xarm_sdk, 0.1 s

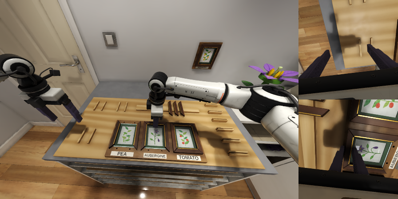R 463 -17 40, 0 0 -100, -100 1 0, 25. L 419 409 113, 0 0 -100, -1 -100 0, 116. Base. Head 3 43. Camera 153 4 501, 73 3 -68, 4 -100 0
right.set_servo_cartesian([462.8, -16.6, 39.9, -180.0, 0.0, -90.8])
right.set_gripper_position(164)
left.set_servo_cartesian([418.9, 408.6, 113.2, 179.7, -0.2, -0.5])
left.set_gripper_position(767)
base.move(0.0, 0.0, 0.0)
head.move(2.5, 43.0)

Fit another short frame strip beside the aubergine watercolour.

right.set_servo_cartesian([463.3, -17.5, 54.3, -180.0, 0.0, -90.1])
left.set_servo_cartesian([418.8, 408.6, 113.1, 179.7, -0.1, -0.5])
base.move(-0.1, 0.0, 0.0)
